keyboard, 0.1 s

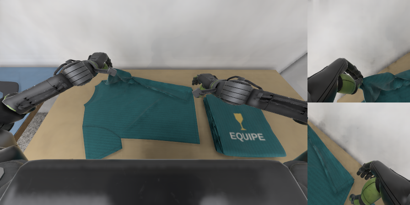R 218 408 340, -1 97 25, -8 -25 97, 55, tips 15 12 124, 21 82 125, 4 82 125, -12 83 122, -28 85 109. L -234 359 445, 0 88 47, 0 47 -88, 0, tips 17 -48 121, 20 -58 127, 5 -52 124, -12 -48 122, -28 -51 110. Base. Head 0 57. Camera 548, 0 84 54, 100 0 0

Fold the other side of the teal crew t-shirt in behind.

L> a1 f6 s10 k1
